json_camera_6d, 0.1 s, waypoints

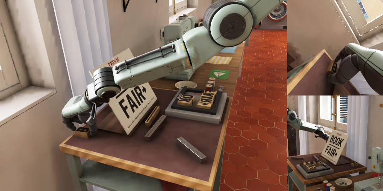R -214 120 830, 5 72 70, -95 -18 25, 37, tips 20 18 148, 19 95 150, 7 53 89, -13 49 80. Base. Camera 484, -6 -90 -44
{"arm": {"position": [-0.214, 0.120, 0.830], "rotation": [-0.301, 0.676, -0.673, -0.952, -0.178, 0.247], "gripper": 0.037, "thumb": [0.020, 0.018, 0.148], "index": [0.019, 0.095, 0.150], "middle": [0.007, 0.053, 0.089], "ring": [-0.013, 0.049, 0.080]}, "base": [0.000, 0.000, 0.000]}

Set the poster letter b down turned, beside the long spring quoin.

{"arm": {"position": [-0.214, 0.121, 0.831], "rotation": [-0.301, 0.676, -0.673, -0.952, -0.179, 0.247], "gripper": 0.030, "thumb": [0.019, 0.023, 0.148], "index": [0.019, 0.090, 0.150], "middle": [0.007, 0.053, 0.089], "ring": [-0.013, 0.049, 0.080]}, "base": [0.001, 0.000, 0.000]}
